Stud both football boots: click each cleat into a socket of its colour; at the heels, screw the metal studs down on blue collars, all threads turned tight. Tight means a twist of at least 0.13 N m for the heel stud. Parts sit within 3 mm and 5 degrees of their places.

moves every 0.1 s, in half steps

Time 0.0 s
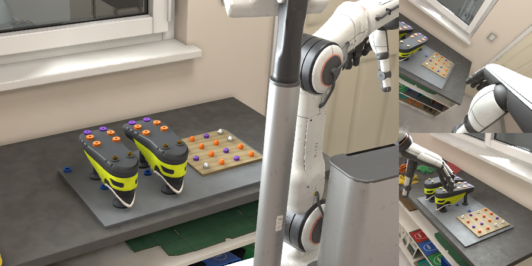C526 R611646645500600499456500590137t521485675i530648677m506649678r482650673l460647646e557605549

hold
Ri499500500m500498500
Ri497500500m500473498r500485502l500497502
Ri494500500m501437479r501441491l502469509
Ri493500499m502423446r502417458l509424494
Rm503446439r503431425l510414454
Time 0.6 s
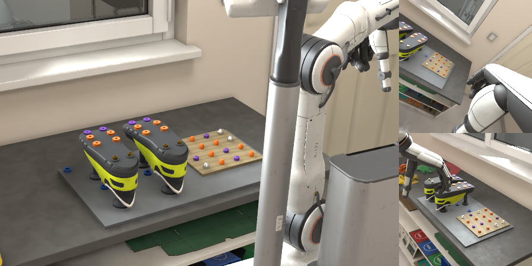C526 R611646645500600499456500590110t521484675i524647677m507583653r483588660l464607655e557605549

Rm502478458r502469435l506447436
Rm501496484l501487452
Rm500499491r501500492l499502479
Ri500501500r501500497l501501492
R492504504t500506501i500496500
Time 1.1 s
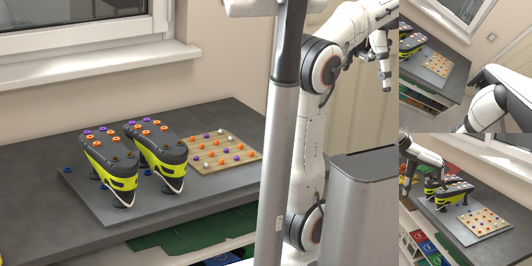C526 R611646645500600500456500590097t521484675i522643678m509562607r486557595l469555587e557605549

R481512508500498500500t500511501i500490500l501500498
R472520513500494500500t500513501i500488500m500500499
R468522515500494500500t500513500i500489500
R464526517500494500500t500512500i500488500
R458528521502492501500t500512500i500488500
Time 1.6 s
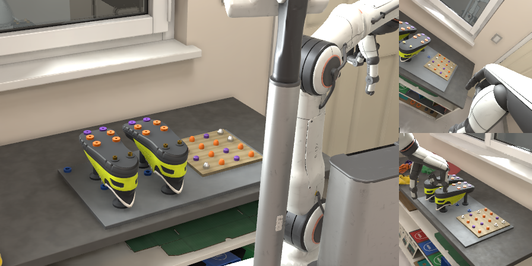C526 R604651649500600499452501588070t522503677i522626678m509562605r486557594l470555585e556606548

R453532524502492501500t500513500i500489500
R452534523501492498500t499512500i499488494
R450536525501492498500t500510499i499488488
R450534525502492501500t500509494i501488481
R450536525502492501500t501510486i503490485
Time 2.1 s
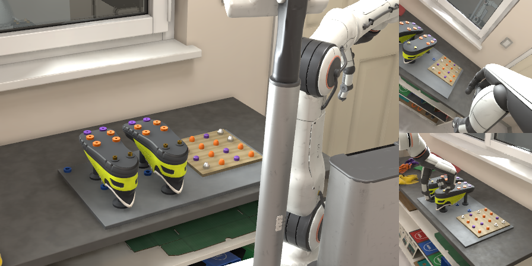C526 R591661656501600499445501584041t521521675i522604665m509562605r486557594l470555585e556606546

R452536523502492501500t501508483i502490491
R452536523502492501500t500503491i501497497
R450534525502492501500t501505491i500497499
R450536525502490501500
R450536525503490502500i500498500
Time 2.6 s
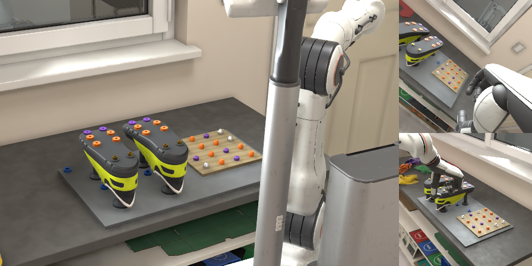C526 R577671663501600498438502579025t523532656i524596656m509562605r486557594l470555585e558606547

R453536524503492502500t500503499
R453534524502492501500t500503500
R450534525502492501500
R450536525503492500500t501506499i501495499m500500498r500501498l501501498
R452536523503492500500t501503500i500499500m500501500r500501500l501500500
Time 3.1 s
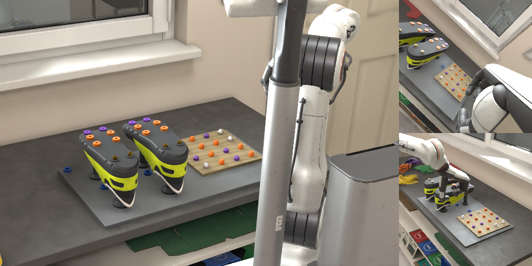C526 R564681670501600499432501574020t523537654i524594656m509561605r486557593l470555585e560605551

R450534525502492501500t501504499i501496499m500500499r500500499l500500499
R452534526502492501500t500500501i499502500m500500502r500500501l500500501
R452536526502492501500t500499500m500500501
R450536525503492502500
R452536523503492502500
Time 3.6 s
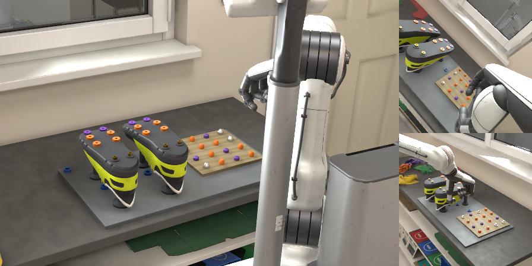C526 R551691677501600499427501568019t524539654i524595656m509562605r486557593l470556585e562605559

R453534524502492501500
R453534524502492501500
R450534525502492501500
R450534525502490501500
R452536526502490501500
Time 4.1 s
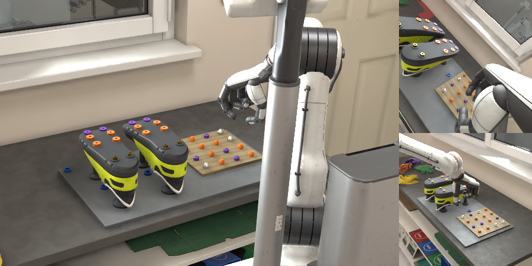C526 R537700684501600499421501562019t524538654i524595656m509562605r486557593l470556585e562607569

R453536524503492502500
R453534524503492502500
R450534525502492501500
R452534526502492501500
R453534524502492501500
